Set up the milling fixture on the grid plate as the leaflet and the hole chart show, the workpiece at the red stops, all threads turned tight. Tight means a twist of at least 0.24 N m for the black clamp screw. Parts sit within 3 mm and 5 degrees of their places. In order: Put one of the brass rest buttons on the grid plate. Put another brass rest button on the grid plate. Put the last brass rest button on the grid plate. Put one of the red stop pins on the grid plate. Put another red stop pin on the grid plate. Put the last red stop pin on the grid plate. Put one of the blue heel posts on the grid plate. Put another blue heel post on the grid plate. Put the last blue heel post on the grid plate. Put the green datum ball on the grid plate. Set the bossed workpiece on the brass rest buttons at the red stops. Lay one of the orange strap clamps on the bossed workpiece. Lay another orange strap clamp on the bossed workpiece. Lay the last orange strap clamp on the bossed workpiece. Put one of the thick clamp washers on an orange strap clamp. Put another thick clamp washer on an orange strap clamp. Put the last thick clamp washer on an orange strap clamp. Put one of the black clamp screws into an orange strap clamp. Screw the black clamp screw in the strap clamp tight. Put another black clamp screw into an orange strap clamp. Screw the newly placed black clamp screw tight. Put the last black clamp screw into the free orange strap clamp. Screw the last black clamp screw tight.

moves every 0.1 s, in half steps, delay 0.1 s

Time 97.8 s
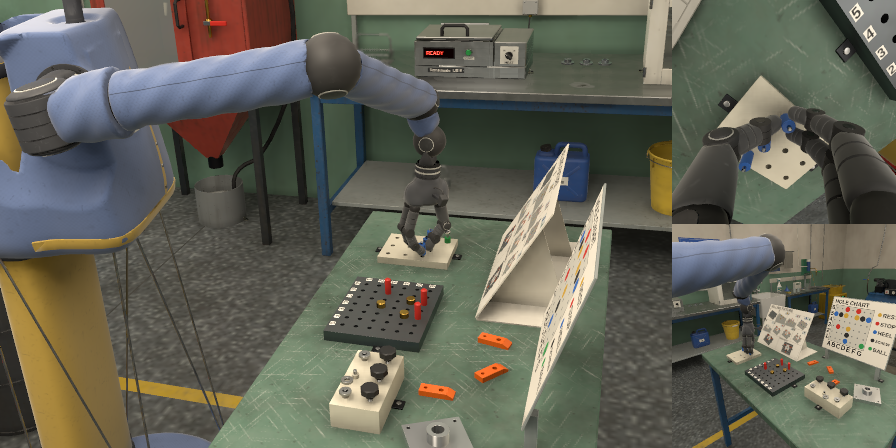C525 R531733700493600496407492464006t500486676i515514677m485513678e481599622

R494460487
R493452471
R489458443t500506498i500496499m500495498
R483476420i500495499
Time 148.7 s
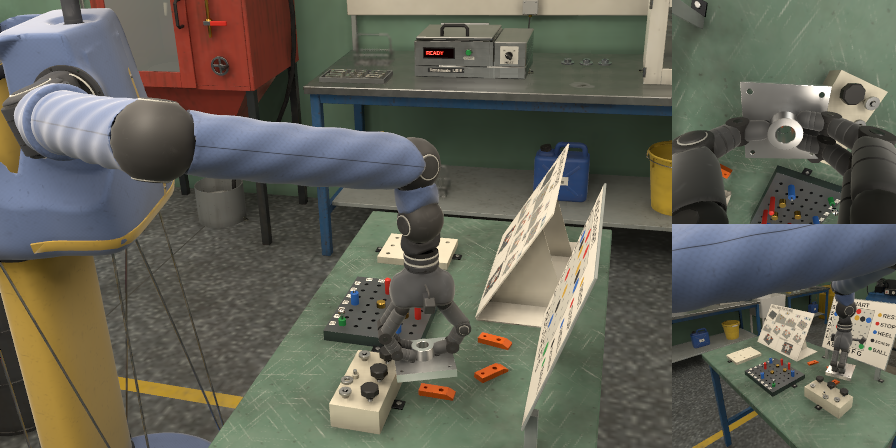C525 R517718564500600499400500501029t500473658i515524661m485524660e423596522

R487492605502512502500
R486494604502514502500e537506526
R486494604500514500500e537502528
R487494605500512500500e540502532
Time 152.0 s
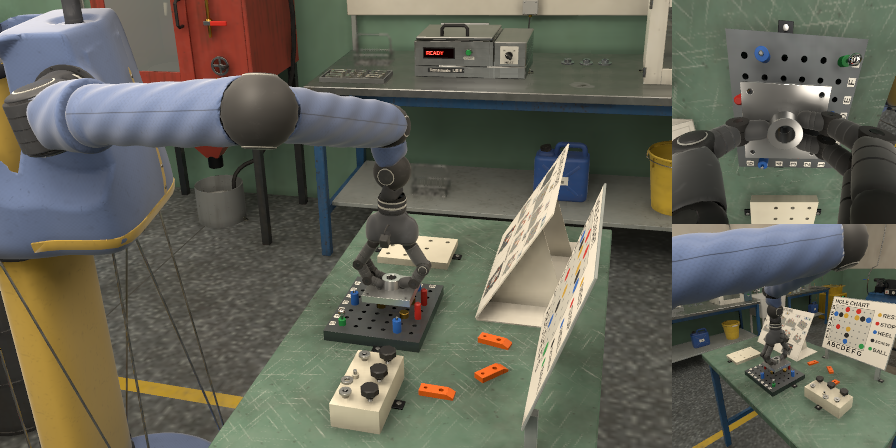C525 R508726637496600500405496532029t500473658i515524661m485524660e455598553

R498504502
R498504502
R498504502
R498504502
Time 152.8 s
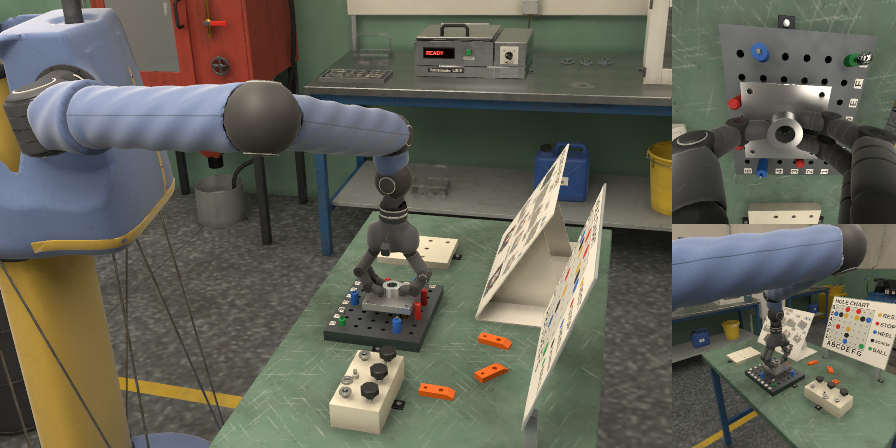C525 R508730637496600500405496532029t500473658i515524661m485524660e456601554

R501500504
R501498504
R503496504
R503496504
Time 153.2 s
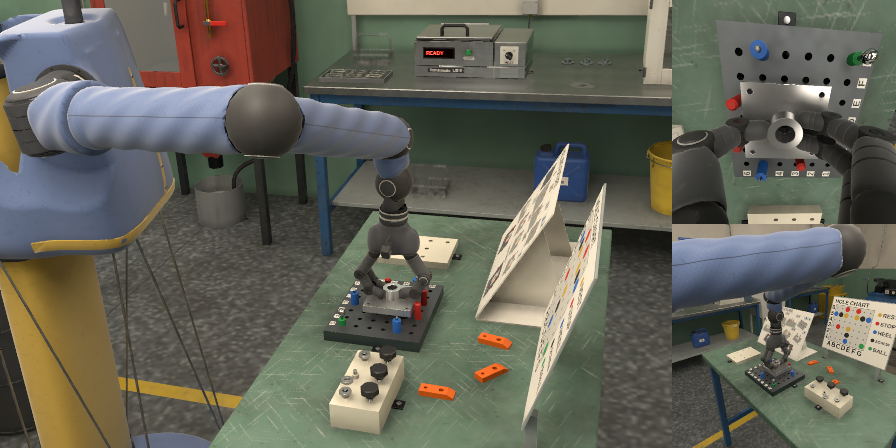C525 R508732637496600500405496532029t500473658i515524661m485524660e456602554

R503498504
R501500504
hold
R498496502t500511497i500488493m500488493
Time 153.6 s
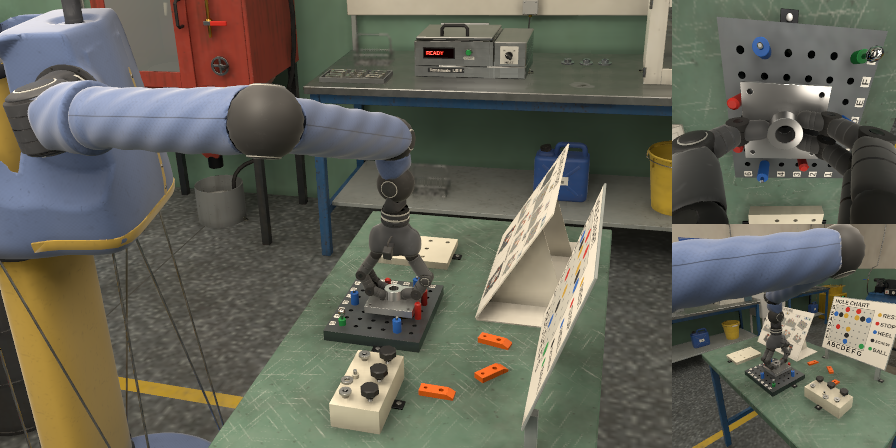C525 R509732637496600500405496532029t500473658i515524661m485524660e457603555

hold
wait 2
R499496504
Re503498506
R499496504
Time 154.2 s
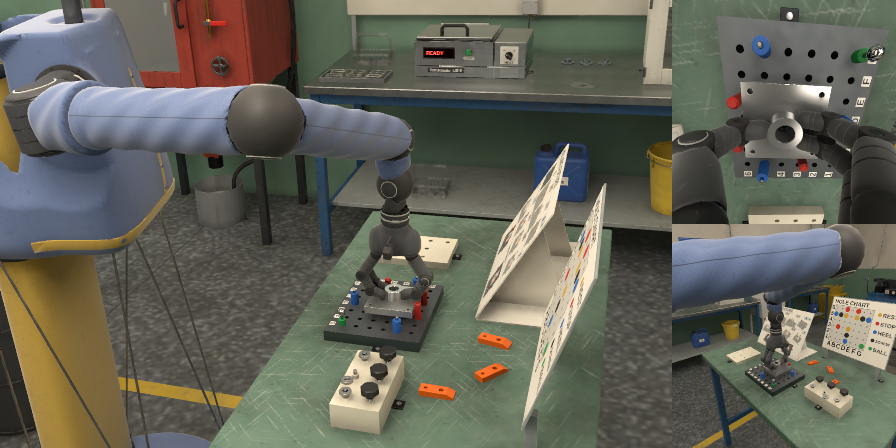C525 R509733637496600500405496532029t500473658i515524660m485524660e457603555

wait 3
R498500502t500505499i500494497m500494497
Rt500499500i500499500m500499500
Rt500498500i500501500m500501500
Rt500497500i500503500m500503500
Rt500496501i500504500m500504500
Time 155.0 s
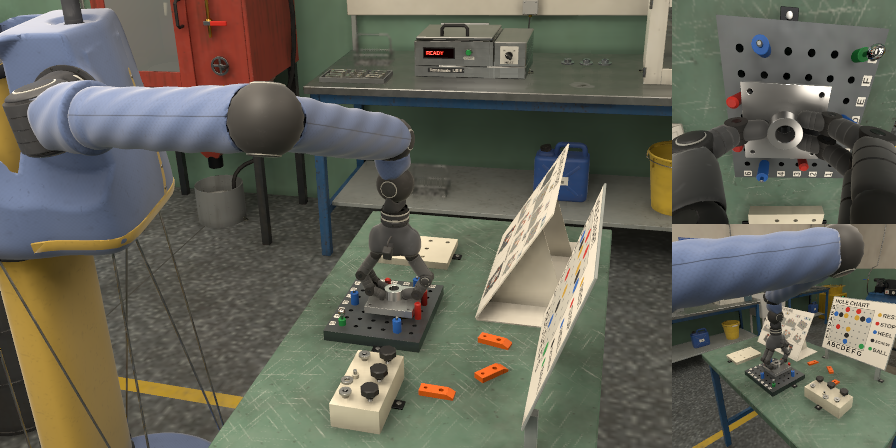C525 R509733638496600500405496532031t500471658i515525661m485525661e457602555

Rt500494502i500507500m500507500
R498498502t500494502m500505500
Rt500494502i500503500
Rt500495501i500501499
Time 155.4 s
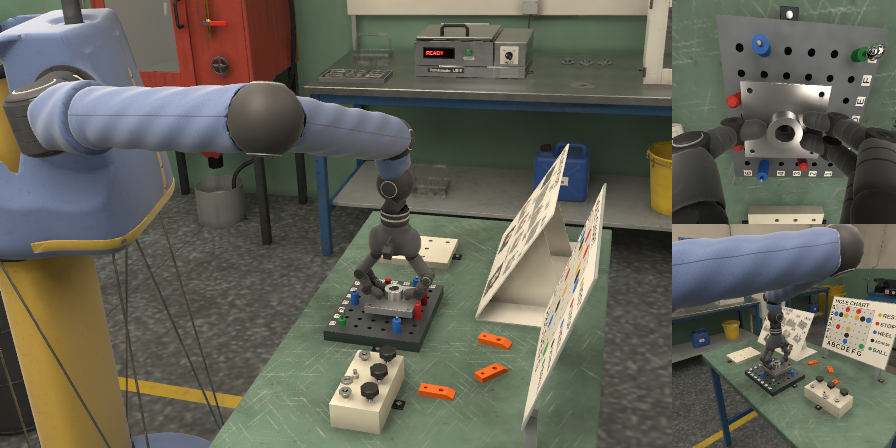C525 R509732638496600500405496532042t500467659i515532661m485531661e457602555

R498500502i500500499
R498494502
R498482502
R500468500t500501500
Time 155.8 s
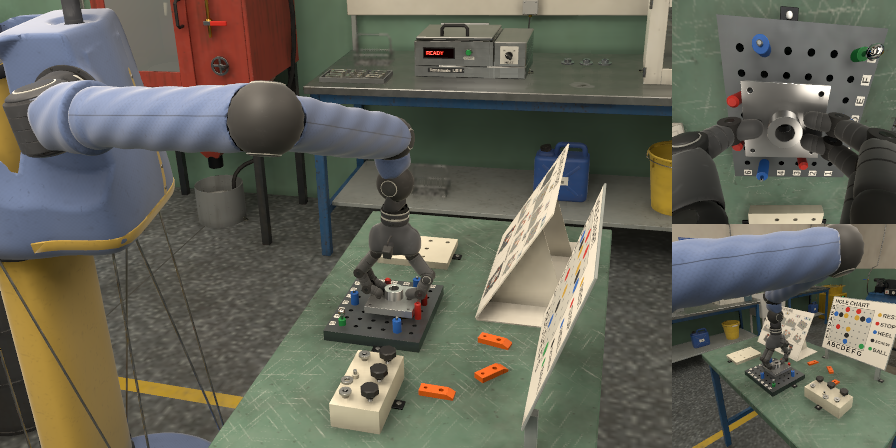C525 R509731638496600500405496532046t500463659i515532660m485532661e457601555

R500458498500502500500t500503499
R511460480500508500500t500505499i500495500m500495499
R533470452500514500500
R551482429500520500500t500505500m500496500e485496480
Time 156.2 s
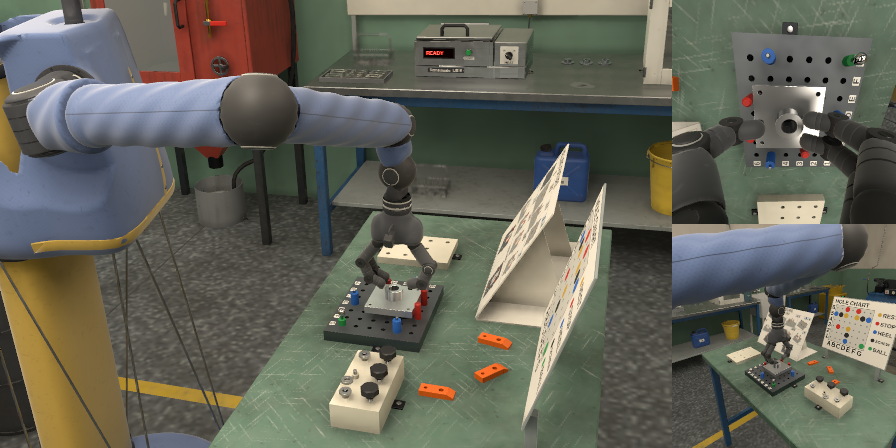C525 R511724634496600501407496536040t500467658i515530660m485529660e455598553

R560492417498526500500t500504499i500499499m500498499e487500482
R561496415498528500500t500502500i500499500m500499500e489508484
R559498415498530498500i500498500m500498500e489512484
R557496416498530498500t500503499i500496499m500496499e492512487
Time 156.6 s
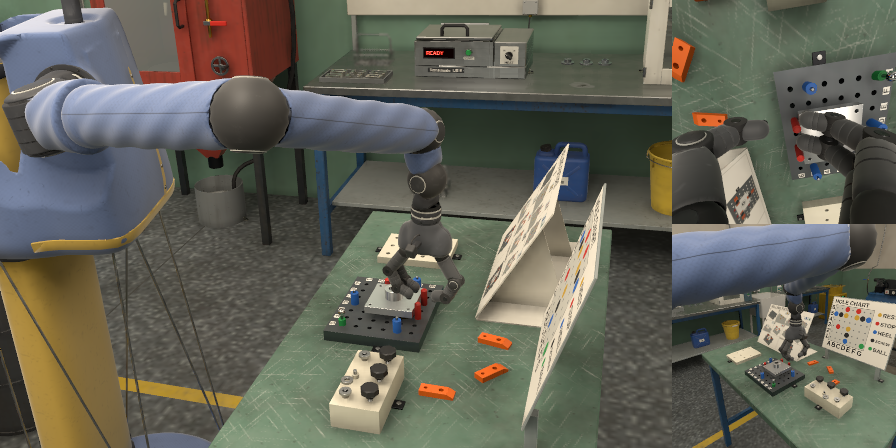C525 R525723616496600501415495553034t500471658i515527660m485527660e452598549

R559496415498530498500t500501500i500501500m500501500e497514492
R561496415497530496500i500502501e499514496
R561498415497530496500t500499501i500502501e504518501
R558504418498528498500e512520510
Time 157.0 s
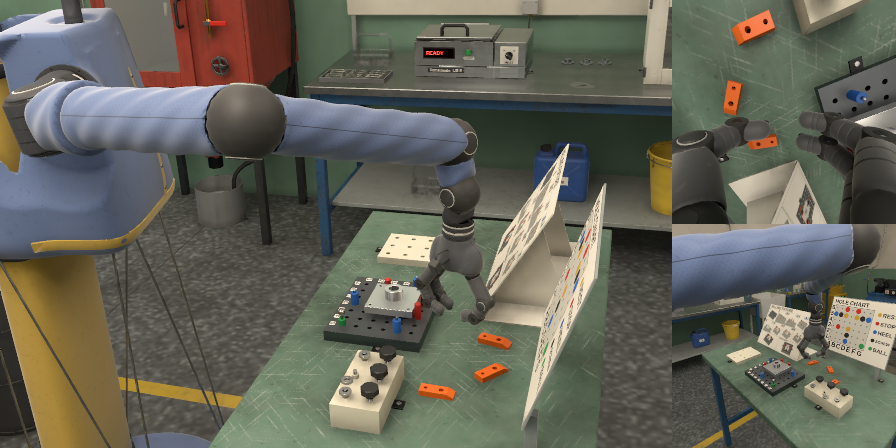C525 R539723597497600502430496571032t500472658i515527660m485526659e450600547

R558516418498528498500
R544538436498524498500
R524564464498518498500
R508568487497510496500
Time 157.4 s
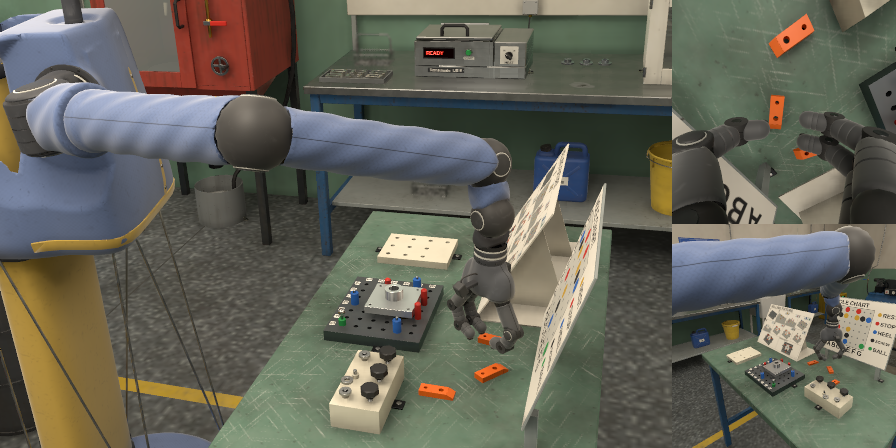C525 R550729581496600502445496584033t500472659i515527660m485527660e453605549

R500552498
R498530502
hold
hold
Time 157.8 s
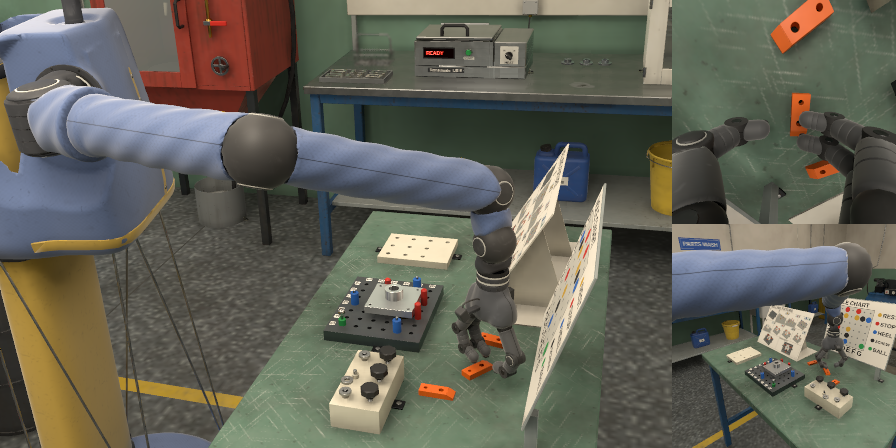C525 R551740580498600501447498585033t500472659i515527660m485527660e454613550

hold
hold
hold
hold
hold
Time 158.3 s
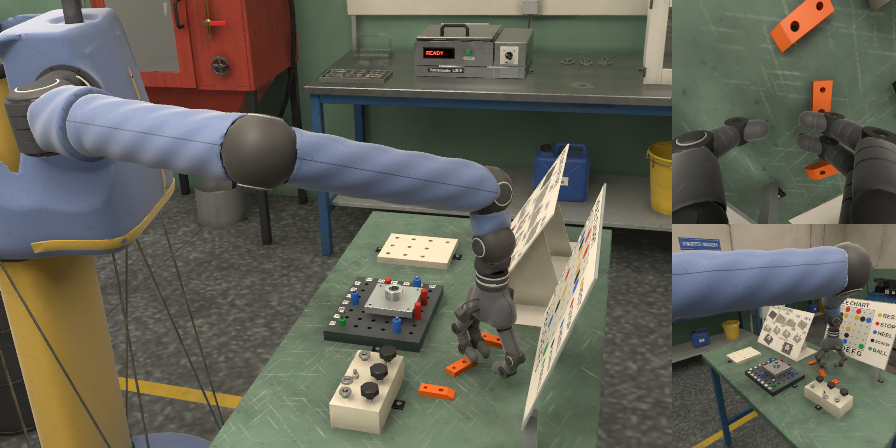C525 R551740580498600501447498585033t500472659i515527660m485527660e454613549

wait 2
R496484503
R493472505
R476468512498494500500
R455474521498490500500e483480481
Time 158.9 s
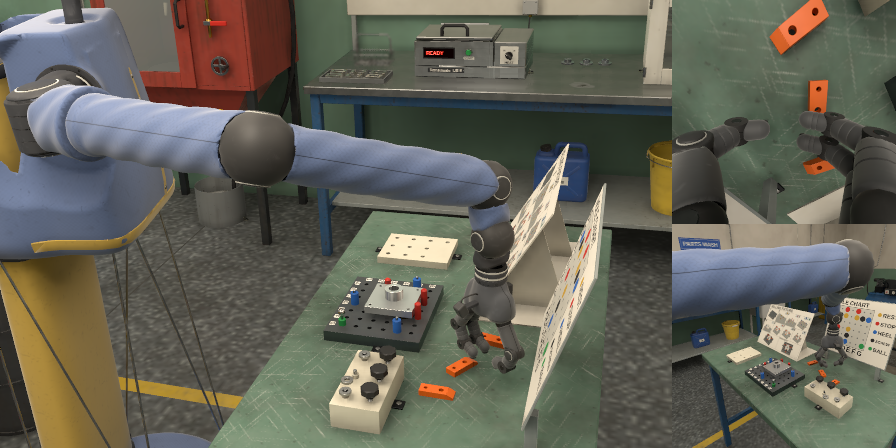C525 R550737580498600501447498585033t500472659i515527660m485527660e453611549

R442488528500488500500e480486477
R438506530500486502500
R460522519500490502500
R485524508
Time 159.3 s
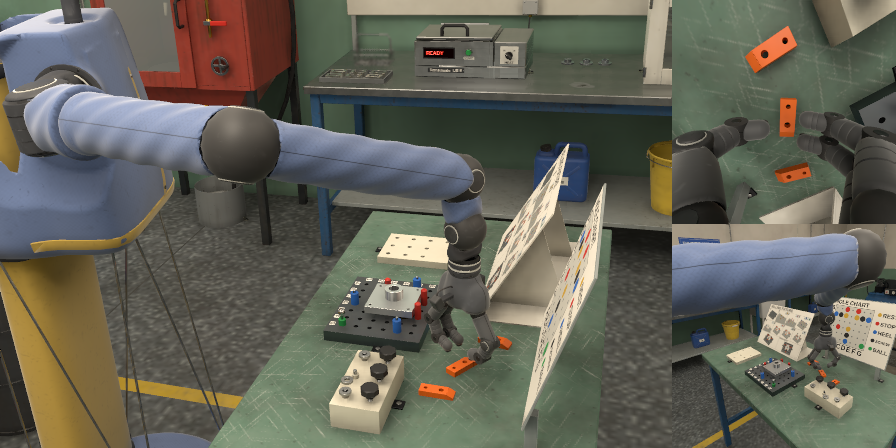C525 R538736586498600500439499579033t500472659i515527660m485527660e448607543

R497516505
hold
hold
hold
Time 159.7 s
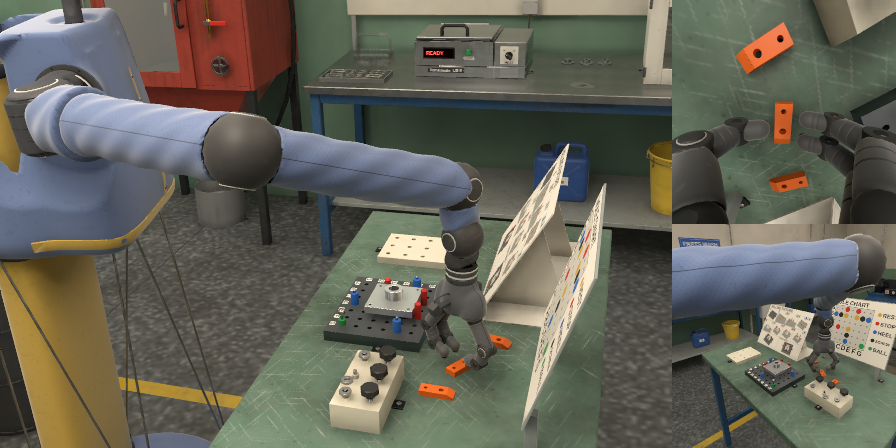C525 R537740586498600500439498579033t500472659i515527660m485527660e448610543

hold
hold
hold
hold
R498508502500498498500
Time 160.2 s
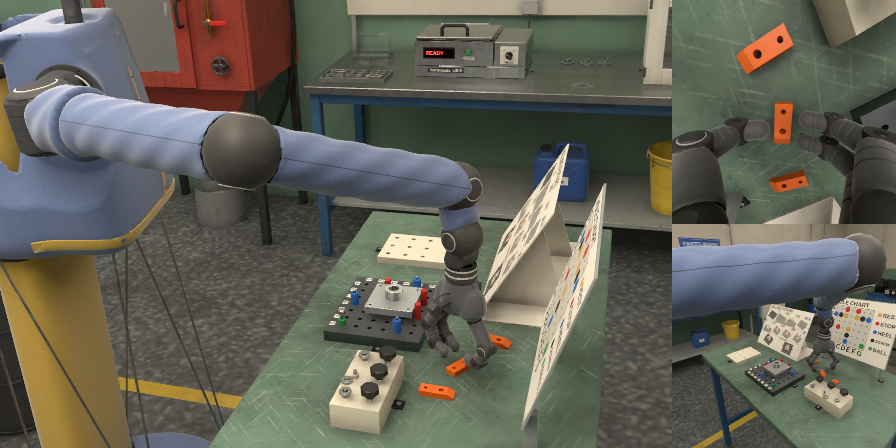C525 R537739586498600500439498579033t500472659i515527660m485527660e448610543

R501520504
R500522502
R500518502t500501500
R498514502t500503499i500498499m500499500
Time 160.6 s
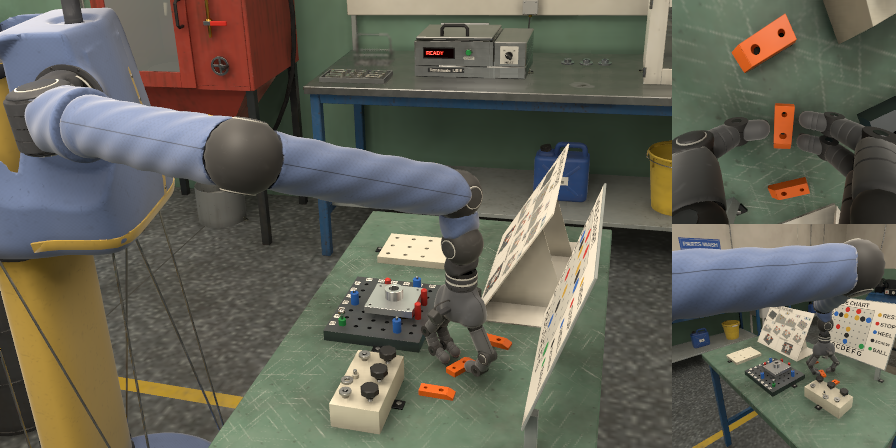C525 R538744586498600500438499578033t500472659i515527660m485527660e449612543

R496510503t500501500i500499500
R496504503t500502500
Rt500503499i500498499m500498499
hold
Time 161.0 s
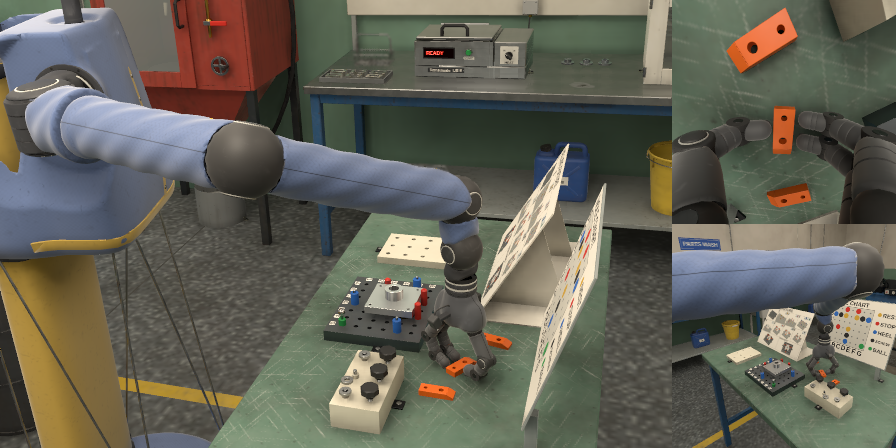C525 R538746586498600500438499578030t500474658i515526660m485526659e449613543

Rt500503499i500497499m500498499
R500498502502498500500t500504498i500496499m500496499
Rt500505498i500496499
R498496502500500500500i500496499m500496499
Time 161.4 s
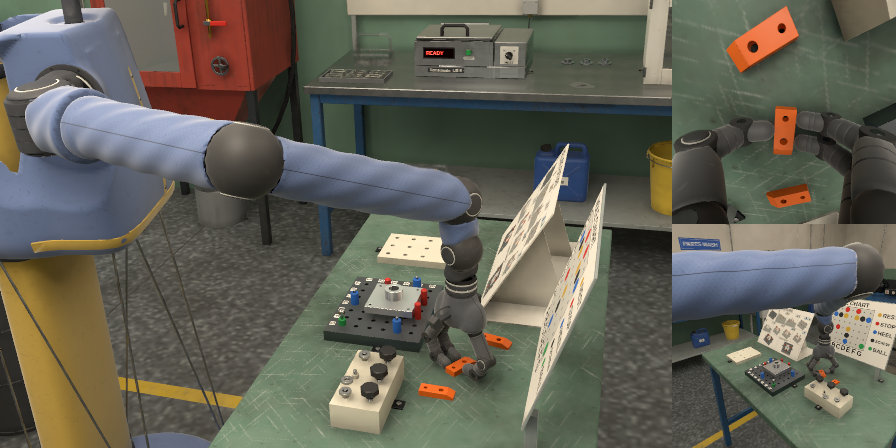C525 R538746586498600501437498578023t500478656i515522658m485523658e449614543

Rt500504499i500496499
Rm500496499
Rt500504499i500496499
Rt500505499
R496486503i500495499
R496474503
